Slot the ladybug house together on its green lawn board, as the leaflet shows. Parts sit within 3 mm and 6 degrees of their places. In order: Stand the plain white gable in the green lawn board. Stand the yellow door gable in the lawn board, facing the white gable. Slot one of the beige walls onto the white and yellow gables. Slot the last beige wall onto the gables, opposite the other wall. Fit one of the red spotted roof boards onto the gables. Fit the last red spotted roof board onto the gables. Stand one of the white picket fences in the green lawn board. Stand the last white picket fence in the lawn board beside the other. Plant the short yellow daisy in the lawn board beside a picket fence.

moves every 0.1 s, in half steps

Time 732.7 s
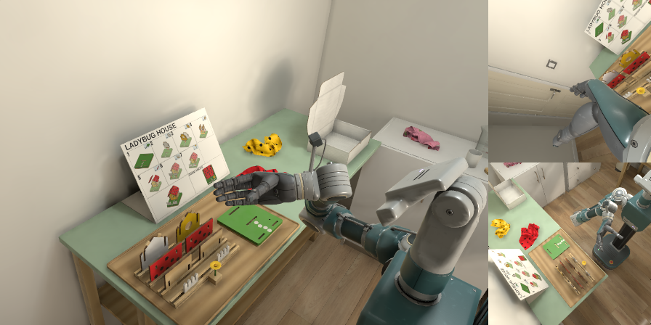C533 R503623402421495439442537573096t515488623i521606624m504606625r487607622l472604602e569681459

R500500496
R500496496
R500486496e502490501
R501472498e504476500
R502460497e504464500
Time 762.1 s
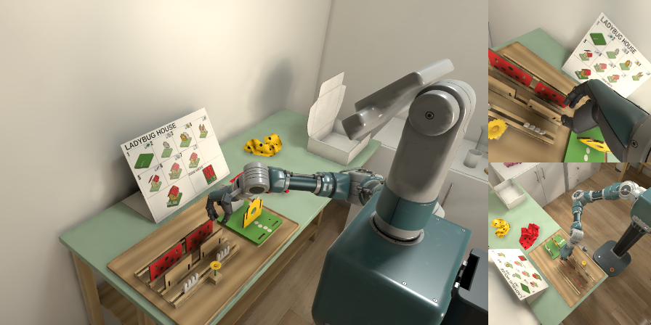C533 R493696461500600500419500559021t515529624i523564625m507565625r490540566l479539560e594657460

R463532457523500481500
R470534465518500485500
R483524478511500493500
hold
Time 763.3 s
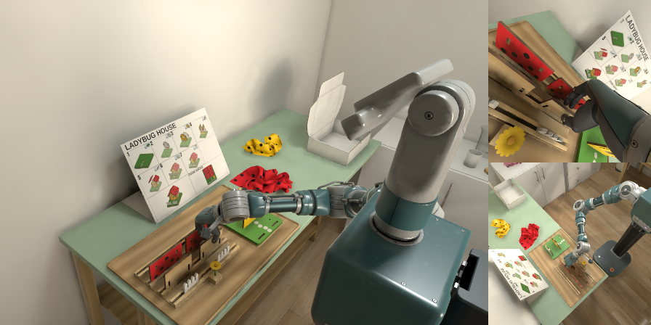C533 R487711456511599513419502559018t515531624i523563625m507564625r490540566l479539560e583665455

R503512499t500501500i500499500m500500501r499500500l500501500
Rt500506498i500497499m500498499r500500499l500500499
Rt501510497i499495498m500495498r500500497l500500498
Rt500500501i500498500m500497500r500500501l500500501
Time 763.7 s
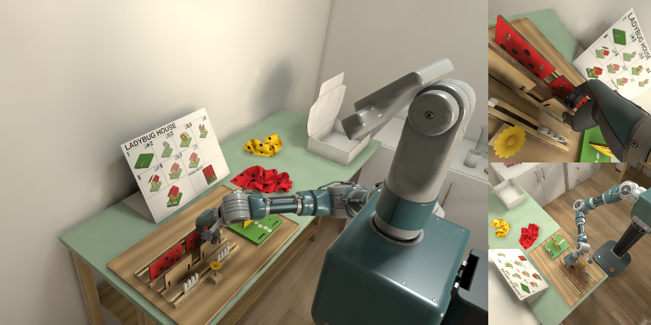C533 R488712457511599513419502559007t516538622i523559624m506561624r490540564l478539558e584664455

Rt499497502i501499501
Rt499491503i501505502m500499502
Rt500494501i500504501m500497501
Rm500496500
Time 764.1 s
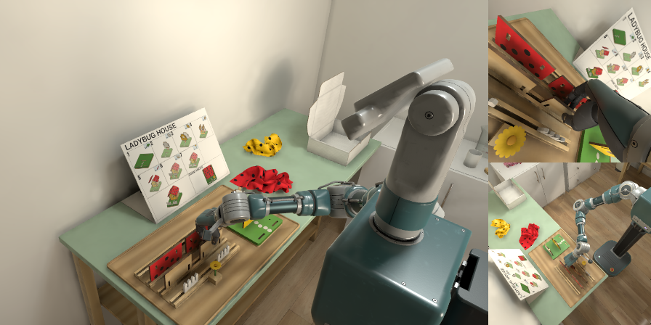C533 R488712457511599513419502559013t515532625i524562626m506558625r490540566l478539560e584664455

Rm500495500
Rm500495500
Rm500495500
Rt500506499i500496499m500499499r500500499l501500499
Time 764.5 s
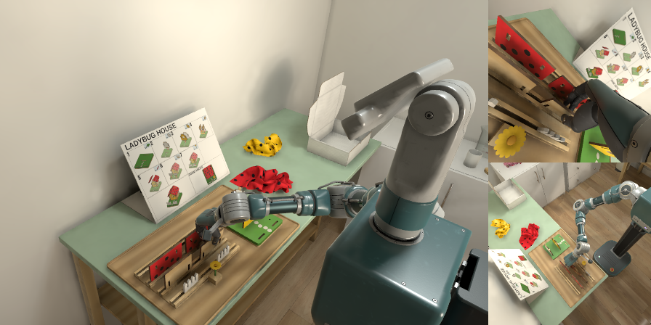C533 R488712457511599513419502559012t515530624i523563626m506552625r490540566l478539560e584664455

Rt501513497i499493498m500497497r500500497l501500498
Rt500505500i500495500m500499500r501500500l501500500
Rt500497501i500497501m500501501r500500501
Ri501498501
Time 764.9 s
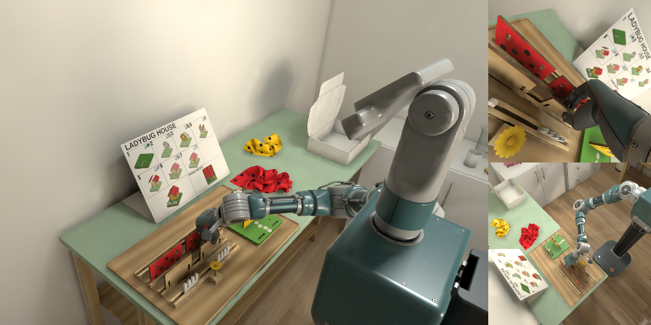C533 R488712457511599513419501559006t515534624i523557625m507553626r491540566l479539559e584664455

Ri500495500
Ri500494500
Rt500508498i499497499m500496498r500500499
Rt500504500i500497500m500497500r499500500
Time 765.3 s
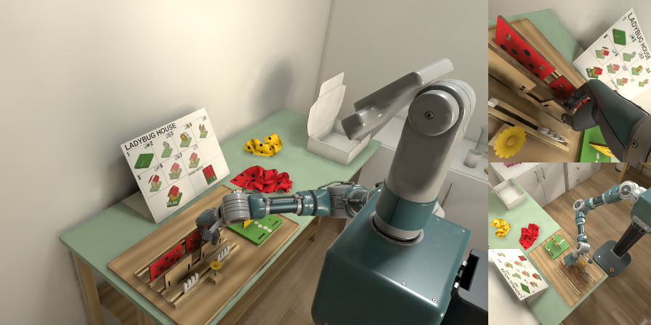C533 R488712457511599513419502559005t515533625i523552626m506553625r490540566l479539560e584664455

Ri500498499m500499499r500500501
Rt501507498i499493498m499497498r500500499l500500499
Rt501514495i498490496m499494496r500500497l500500497
Rt502519493i498492496m499493496r500500497
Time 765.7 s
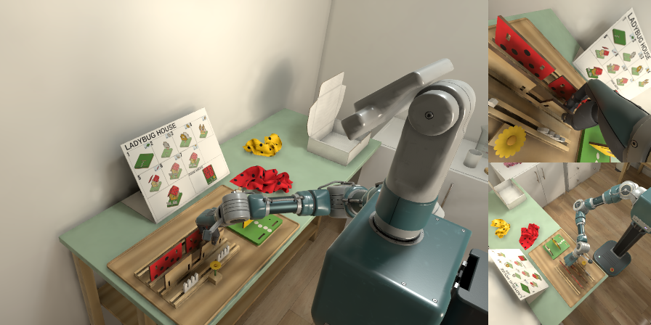C533 R488712457511599513419501559002t515533625i524549625m506550624r490540565l479539559e584664455

R501496498i498493497m500495498r500500497l501500497
R503478499500502500500r500500497l501501498
R505458503500506500500l501501498
R508446510498514499500r500500497l500500498
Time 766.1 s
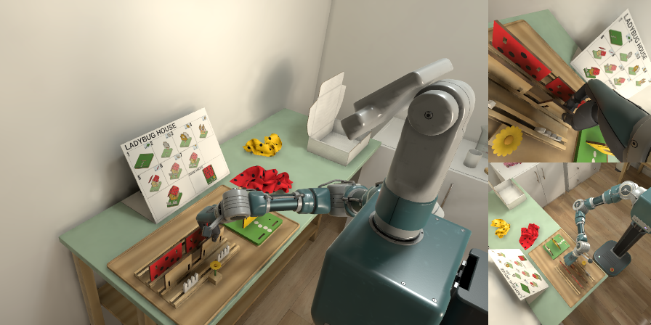C533 R488708457511599513421501561001t514534624i523549625m507551624r490540561l479540555e584663456

R513442517498522499500
R517442527498528499500i498495498m499494497r500501497l500500498
R521446531498534499500
R525448536498538499500
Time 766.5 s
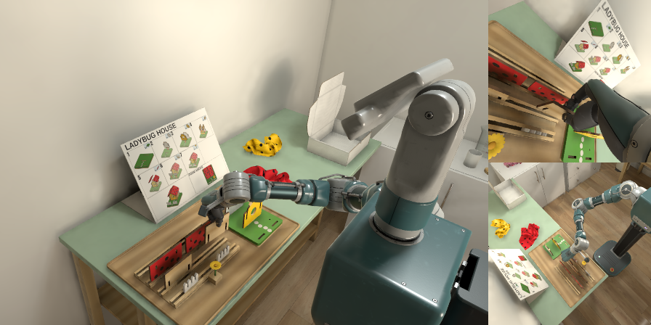C533 R492697463514599509434503575001t514534624i523549625m506551625r490541558l479540553e582660458

R525450539498538499500t504518494r500501498l500501498
R526452542498538499500
R528454543497538498500e492478514
R530456544497538498500m499493496r500501499l500501499
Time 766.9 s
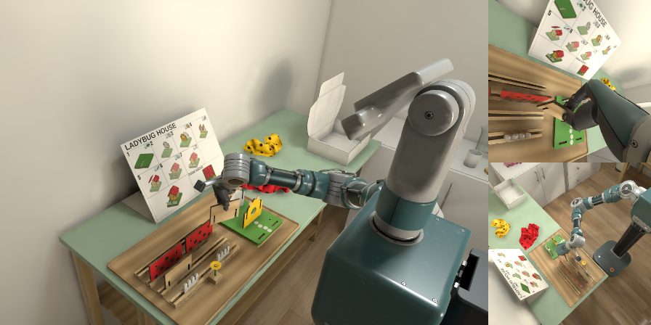C533 R497687472516599502458505590001t514534624i523549625m506551625r490541556l478541551e580657460

R531456545498538499500
R531460545498538499500
R530464547499538497500
R531466549499538497500
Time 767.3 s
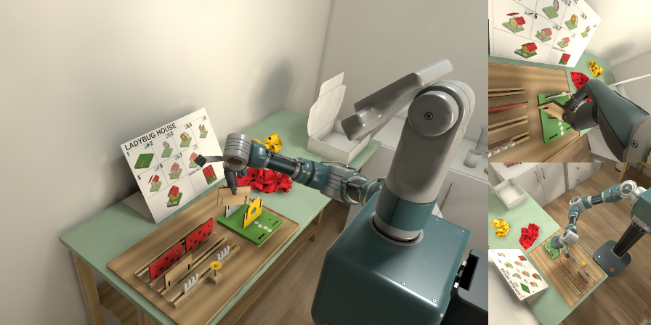C533 R504678482517599496484507599001t514534624i523549625m506551624r490542556l478542551e579653462

R533468550498538499500e503462518
R534472551498538499500e513440529
R536478552498538499500e516436528
R536486552498538499500e511448521
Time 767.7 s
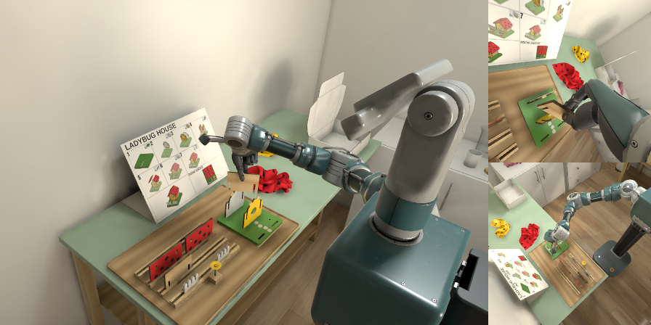C533 R511673493516598490513508599001t514534624i523549625m506551624r490542556l478542551e581643466

R536496552498538499500e506462513
R533510550498538499500e501480505
R528522545498538499500e493496500
R525538536498536499500e490508497
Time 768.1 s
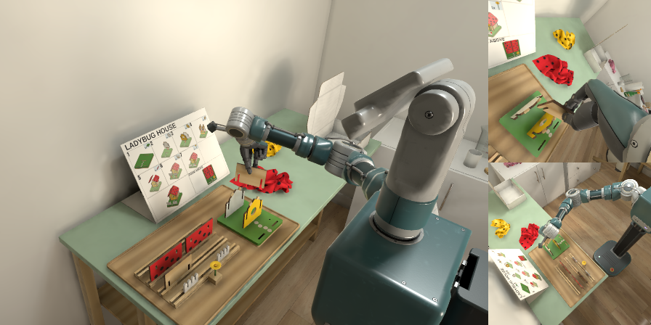C533 R518675505513598484540509591001t514534624i523549625m506551624r490542556l478542551e581638468

R519550526498534499500
R514556516500526500500
R508554510500518500500
R505534503500510500500
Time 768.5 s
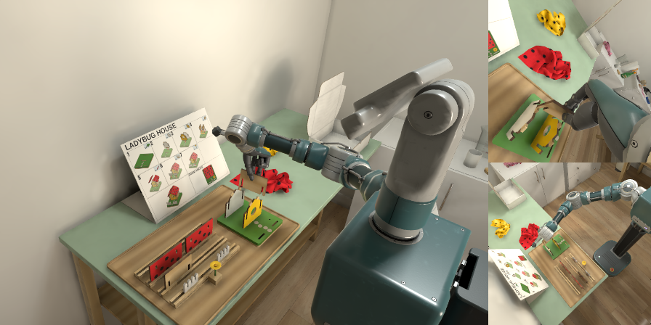C533 R521686509510598481557510581001t514534624i523549625m506551624r490542556l478542551e579642466

hold
hold
hold
hold
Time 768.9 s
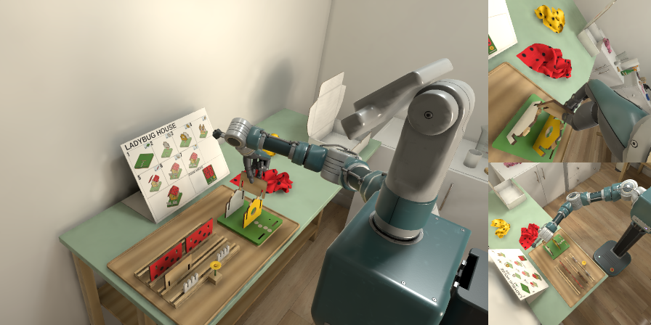C533 R521688509509598481559510580001t514534624i523549625m506551624r490542556l478542551e579643466

R500504496507508493500
R499512495511514486500
R497518493510512487500
R499518495507508493500
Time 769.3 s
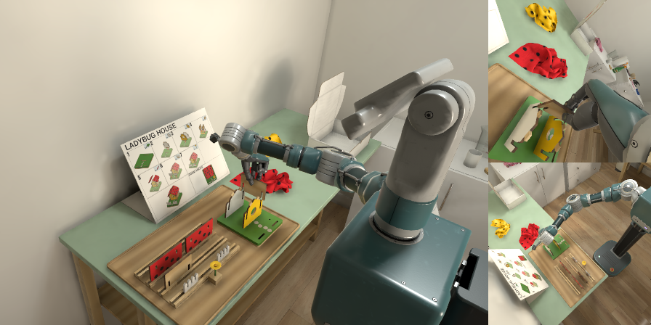C533 R521690509515598485564502577001t514534624i523549625m506551624r490542556l478542551e575644465

R503518495
R502518497t505519493r499501500
hold
R499506497
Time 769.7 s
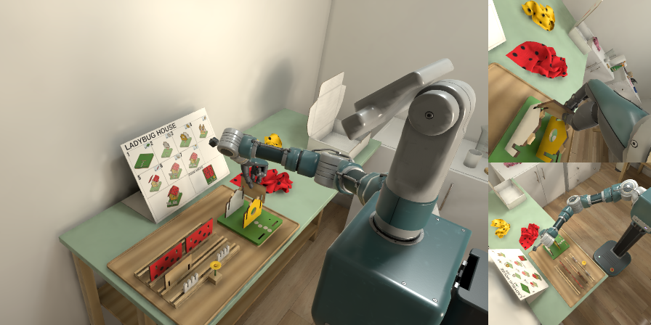C533 R521693509516598487566500575001t514534624i523549625m506551624r490543556l478542551e574645464

hold
hold
R501512498t505523491i499493497m500492495l501500501
R501524498497500501500t507535483i497487493m499486491r500500501
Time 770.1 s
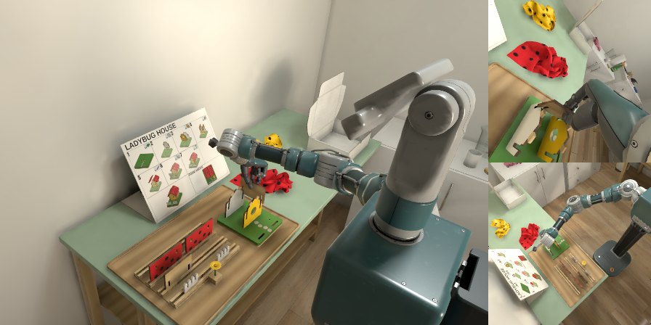C533 R520694509516598487566500576001t514534624i523549625m506550624r490543556l478542551e573645464

R502532501496500502500t508540478i496484491m498483489
R502534501t508541478m498484490
R503526499i497484491r500500499
Ri497483491l500500499e499498502
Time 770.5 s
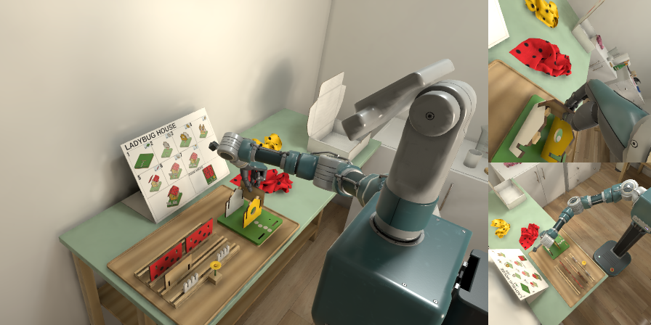C533 R520698510514598485566502575000t514535624i522549625m506550623r490543557l478542551e573647463

hold
hold
R498512499498498499500
R497518501497498498500
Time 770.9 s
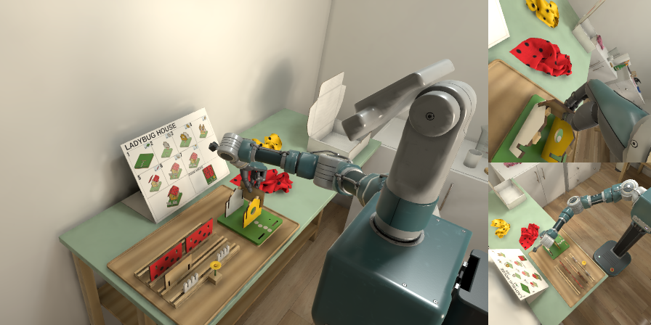C533 R520699510515598485565502576000t514535624i523549625m506550623r490543556l478542551e573646464

R497524501497498498500
R498526499
R502528497
R500522496
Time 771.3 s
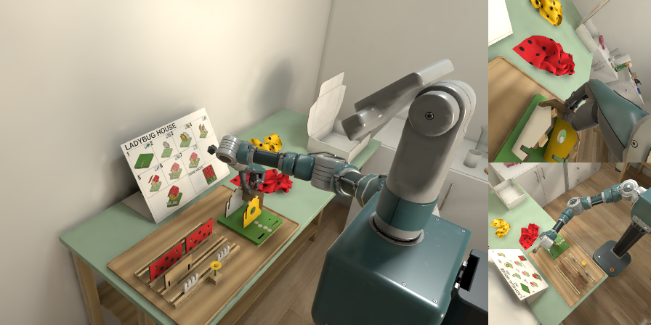C533 R520702510516597484565502576000t514535624i523549625m506550623r490543556l478542551e571647463

R499522497
R498520499t507538479i495481490
hold
hold
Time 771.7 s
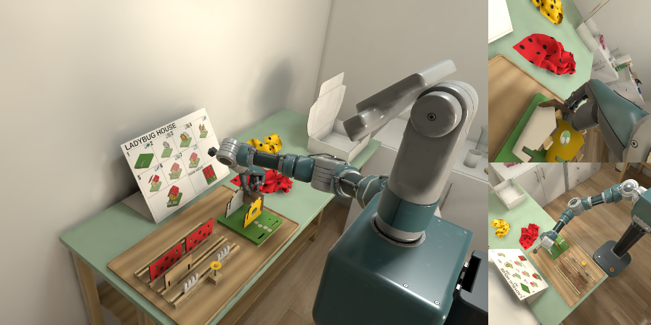C533 R520704510516597483565502576000t514535624i523549625m506550623r490543556l478542551e571647463

R500512496501500503500
R500518496502500504500
R500524496502498504500
R500528496502498504500
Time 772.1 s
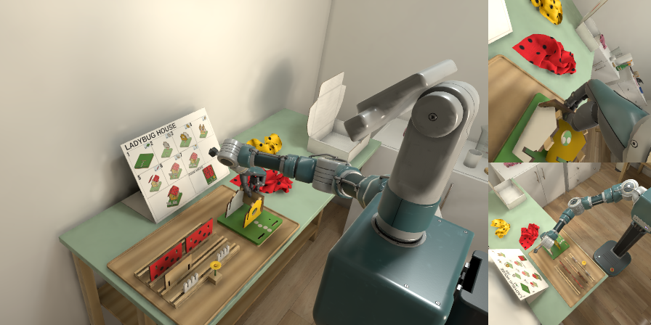C533 R520704510514598485564503576000t513535623i523549625m506550623r490543556l478542551e572648463

R499534497502500504500
R499536497502500504500
R500532496
hold
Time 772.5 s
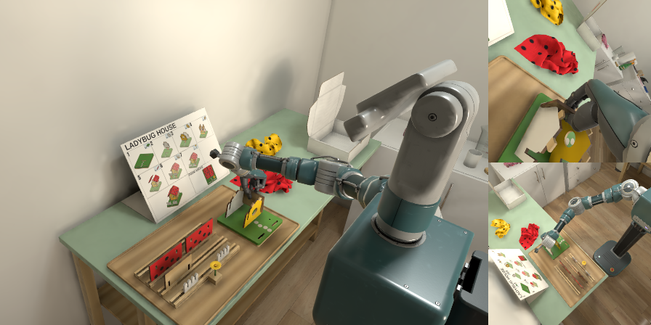C533 R520706510511598487564503576000t511535623i523548625m506550623r490543556l478542551e574649462

hold
R500516496t504521492i497491496m500492496
R499510497t500499500i500499500m500499500
R498504496i500501500m500501500
R499498495t500499500i500502500m499502500
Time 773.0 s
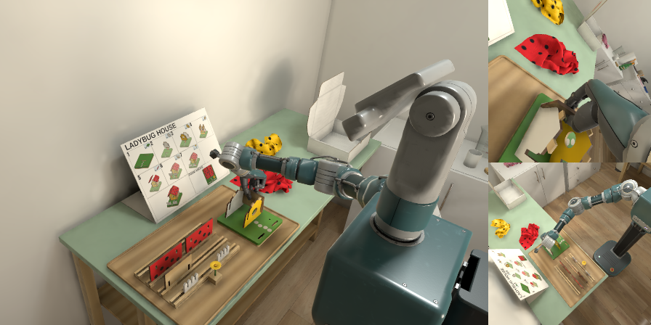C533 R520707511512598486564503576003t511532624i523549625m506550623r490543556l478542551e573649462

Rt501500500i500503500m500502500
Rt501499500i500503500m500503500
Rt502496500i500511500m500508501r500500503l500499503
Rt503497500m500509501r500499504
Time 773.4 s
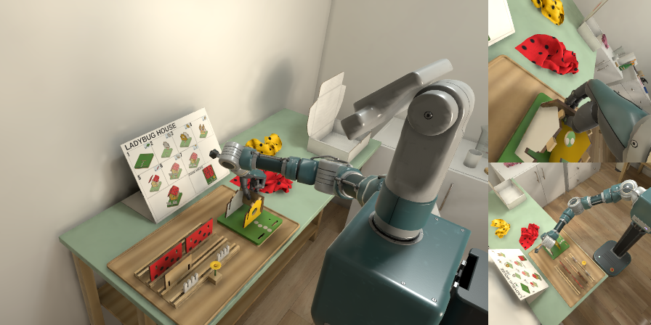C533 R520706510512598486564503577009t512531624i523554625m506555623r490543556l478542551e574649463

Rt503500500m500507501r500498507l501498506
Rm500503501l500499504
R499494497m500501501r500501503l500500503
R498478499502500501500t501501501m500501501r500500502l500500502
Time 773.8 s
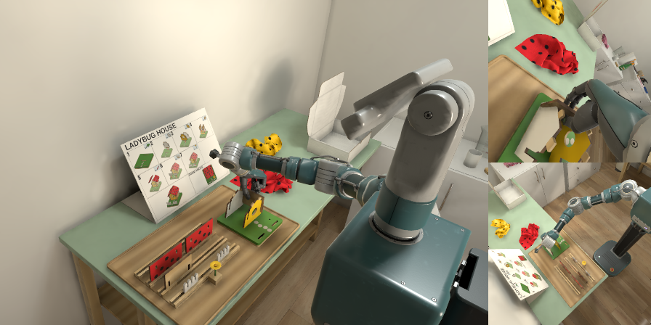C533 R520706510512598486564503577017t515530624i523562625m506562625r490541563l478540557e574649463

R497460501t500502501i500499501m500498501r500499503l501499503
R498446499503498502500t500501500i501500500m500499500
R498442496505496503500t501507498i500497499m500496499r500499500l501500500
R497452493507494504500t500505500i500495500m500495500r500500501l501500500
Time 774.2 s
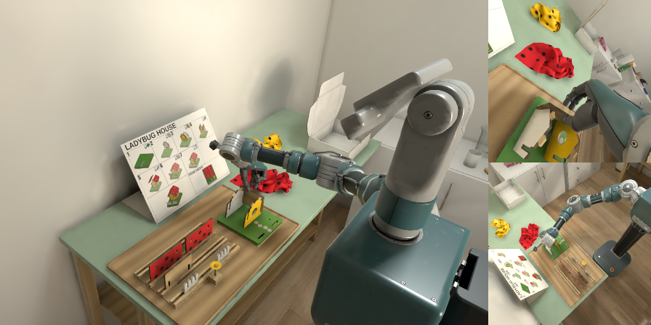C533 R519696510510599489563502578013t515533624i524561625m506560625r490540566l479539559e576646464

R495470492507494507500
R498498492509494508500i500496500m500496500r500500501l500500501
R500518493509494505500t500504500i500494500m500495500
R500518496505496503500t500505500m500495500
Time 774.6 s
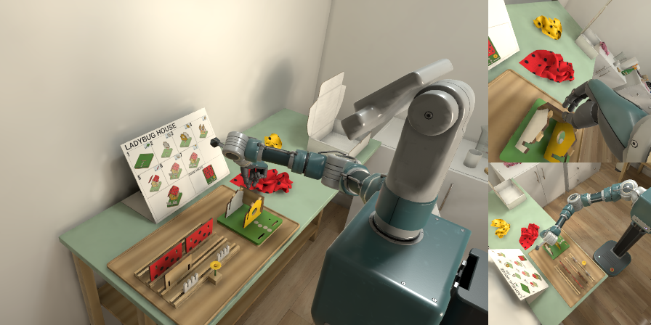C533 R518695510506600495559500581003t515537625i524555626m506554625r490540566l479539560e580647465

R499506497t500505500i500495500m500496500
Ri500498500m500499500
Rt500505499i499496499m500497499r500500499l500500499
R500500496t501509497i499494498m500495498r500500497l500500497
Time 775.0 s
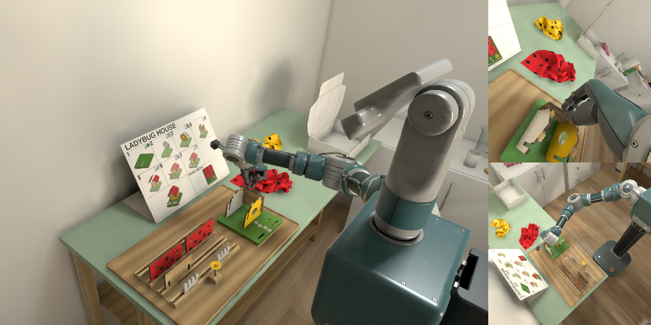C533 R518696510505600496559500581000t515541625i524551626m506551626r490540566l479539560e580647464

R500510496t501511496i498494498m499494497l501500497e497498501
R500518496t500503499i500498499m500498499r500500497
R501520498500502500500r500500497l501501498
R501520498t500503499r500501498l500501498
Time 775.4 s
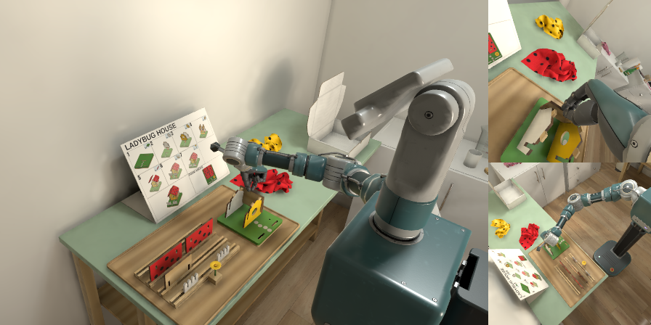C533 R518698510505600496559500581000t515541625i524549625m506549625r490540563l479540556e580647464

R499524497t501506498i499498499m500498499
R498530496t501511496i499497499m499497499r500501498l500500499
R495536497t501513496i499496499m499496499r500501497l500500498
R492542498
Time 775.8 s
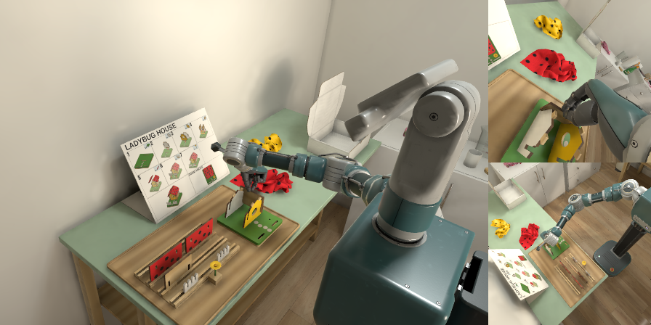C533 R518699510505600497560500580000t514540625i523547624m506547623r490541560l479540554e579648464

R490548497i499497499r500501497l500501498
R489554498l500501498
R488560500r500501498
R488558500
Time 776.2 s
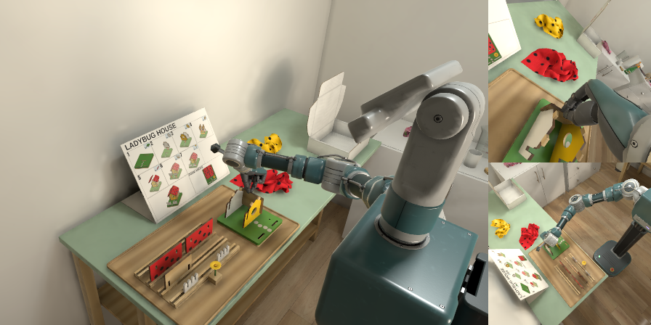C533 R518701511504600497560500580000t513540625i522545624m505546623r490542557l478541552e577649463

R490548497
hold
hold
hold
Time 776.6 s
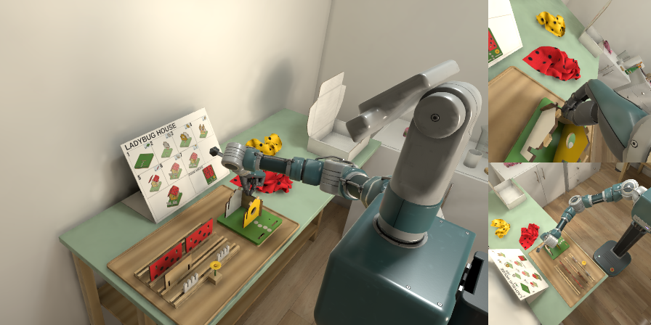C533 R517704511505600496560500580000t513540625i522546624m505547623r490542557l478541552e577649463

R492510490
R491494485498496499500
R489480472501490498500t502512495r499501499l500501499
R487468457501484498500m500496498
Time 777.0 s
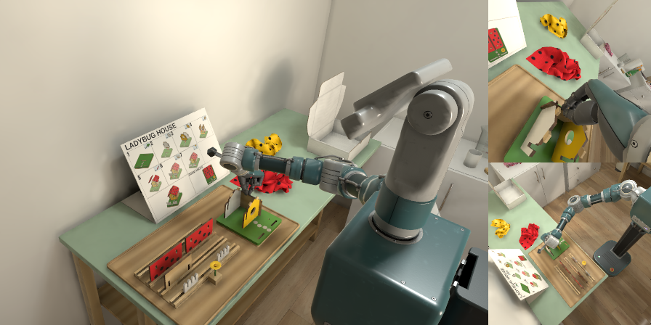C533 R515702508506600496556500583000t515543624i524550625m505548625r490543556l478542551e578649463

R483464440501476498500t501507497i499497498m500499498r500500502l501499501
R480470434501470498500t501502499i500501500m501502500r500497504l501498506e513492506
R474482431500466496500t500495500i501508500m501508500r500499506l501498507e505494503
R470488430500466496500t500497501i500505501m501505501r500499504l500499504
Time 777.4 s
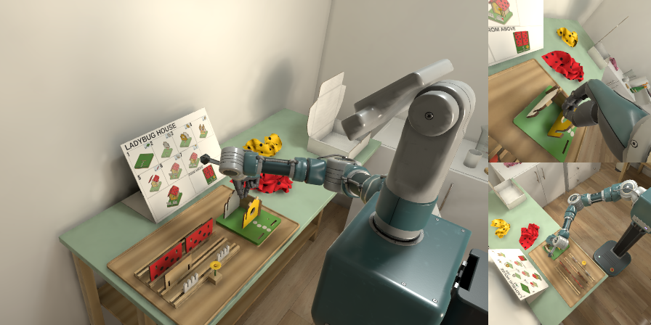C533 R511696495509600498536498593000t515540624i524553625m506553624r490541561l479540557e580648464

R464492429500464496500t500493501i500507501m500508501l500500502
R462494428500464496500t500497500i500503500m500503500r500500502l500500502
R462494428500462496500t500495500i500504500m500504500r500500502
R464494429499462497500t500499500i500501500m500501500r500500502
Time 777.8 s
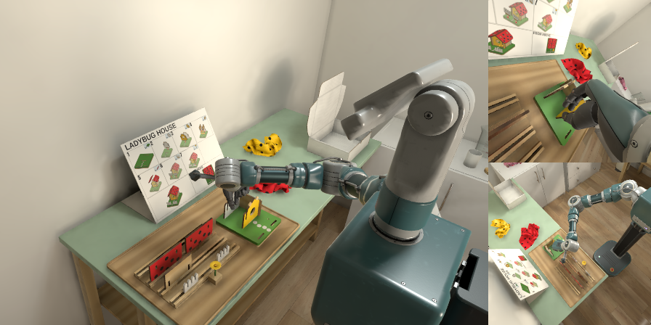C533 R503695480512599502510497599009t515535624i524558626m507558625r490541564l478540559e578650463

R463496430501464498500t500496500i500504500m500504500r500500502l501499501e482498499
R461498429502464497500t500498500i500502500m500502500
R460500431500464496500t500497500i500504500m500503500r500499501
R460500431500464496500i500502500r500499501
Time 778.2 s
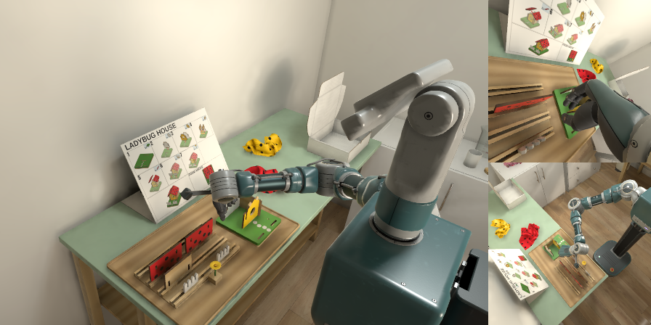C533 R495695466514599505483497599014t515532625i524562626m507561625r490540565l479539560e573650462

R460500431499464497500t500497500i500503500m500503500
R460502431499462497500
R460502431499462497500i500502500m500502500
R460504431502464497500e466498491
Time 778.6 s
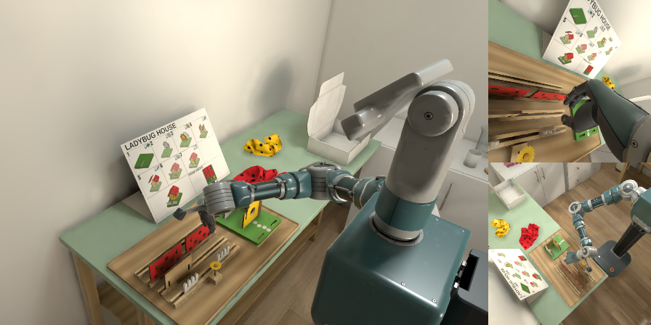C533 R486695452514599509457498590019t515530624i524564626m507564625r490540566l479539560e567652460

R457504432502464497500
R457506432500464496500
R456508433499464497500
R457510436499464497500
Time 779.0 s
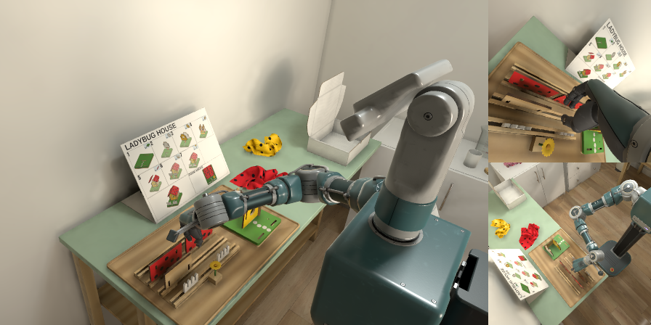C533 R477697438514598514435499576020t515530624i524564626m507564625r490540566l479539560e559652457

R458512439501466498500
R457516443501470498500e465500481
R459524452501478498500
R462524463501484498500
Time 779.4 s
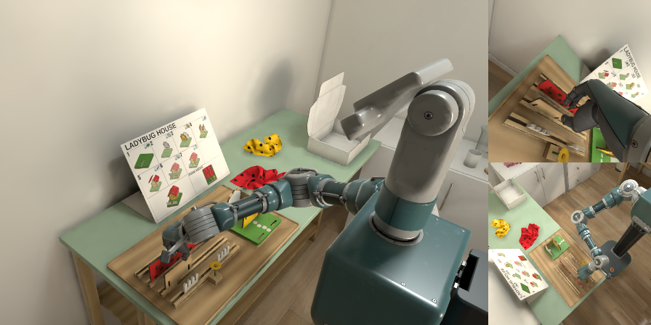C533 R468701428513598517421500561020t515530624i524564626m507564625r490540566l479539560e551652452

R476518478
hold
hold
hold
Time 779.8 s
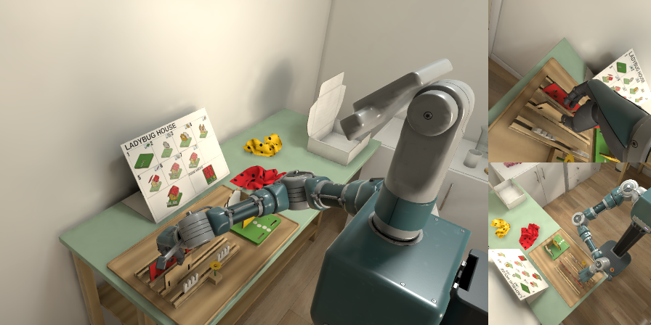C533 R466703427512598517420500560020t515530624i524564626m507564625r490540566l479539560e549653450

hold
R503516499498498499500
R503532502i500499500m500499500
R504536505498500499500
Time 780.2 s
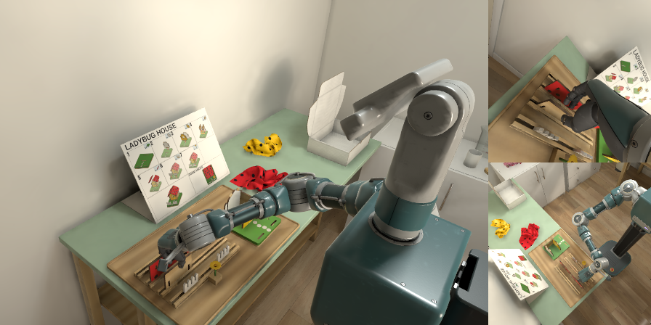C533 R466707427513598516419501559019t515530624i524564626m507564625r490540566l479539560e550655450

R504530505t500502500i500498500m500498500
R503526502t501505499i500498499
R504522500t500502500i500499500
hold
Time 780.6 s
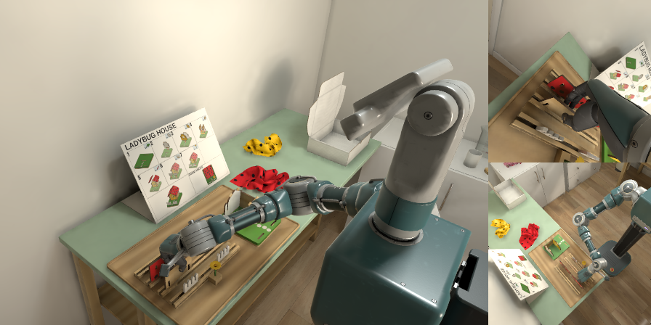C533 R467712428513598516419501559015t515533624i524562625m507562625r490540566l479539560e552657450

R500502500
Rt500499500
Rt500505500i500494500m500495500
hold
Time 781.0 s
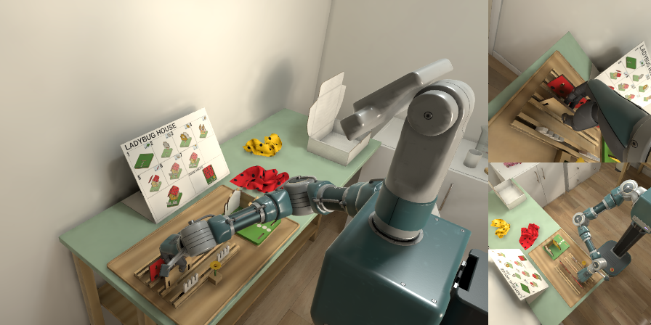C533 R467712428513598516419501559011t515534624i524560626m507560625r490540566l479539560e552657450

Rt500505500i500494500m500495500
Rt500505500i500494500m500495500
Rt500505500i500494500m500495500
Rt500500499i500498499m500495500
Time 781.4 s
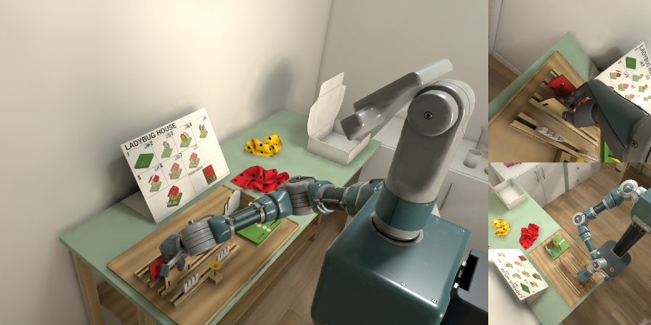C533 R467712428513598516419501559003t515537625i525554627m507555626r490540566l479539560e552657450

Rt501507497i499496498m499498498
Rt502515495i498494497m499496497r500500497l500500498
Rt502520493i498492497m499495496l501500497
Rm500493497r500500497
